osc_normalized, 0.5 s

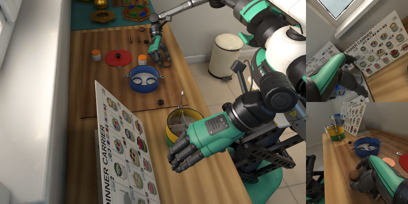R 409 -345 26, -47 48 -74, 72 70 0, 29, tips 15 17 125, 15 78 126, 7 43 74, -10 40 66, -21 39 59. L 505 334 315, 0 0 -100, -100 0 0, 96, tips 15 12 123, 21 -106 124, 4 -106 125, -13 -107 122, -28 -104 102. Base. Camera 669 597 802, -14 -66 -74, -98 18 2

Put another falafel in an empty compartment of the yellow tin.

[-0.002, -0.001, -0.007, 0.000, 0.000, 0.000, 0.46, -0.001, 0.024, 0.000, -0.007, -0.019, 0.000, 0.000, 0.000, 0.000, 0.000, 0.000, 0.000, 0.000, 0.000, 0.000, 0.000, 0.000, 0.000, 0.000, 0.000, 0.000, -1.00, 0.000, 0.000, 0.000, 0.000, 0.000, 0.000, 0.000, 0.000, 0.000, 0.000, 0.000, 0.000, 0.000, 0.000, 0.000, 0.000, 0.000, 0.000]
